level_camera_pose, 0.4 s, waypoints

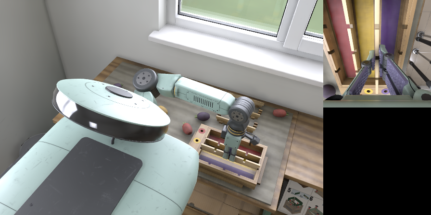R 266 944 695, 0 100 0, -44 0 -90, 6. Base. Camera 1014, 0 70 71, 100 0 0
R566736424500600500456500410006 B500500500

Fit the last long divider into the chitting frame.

R566739424500600500456500410000
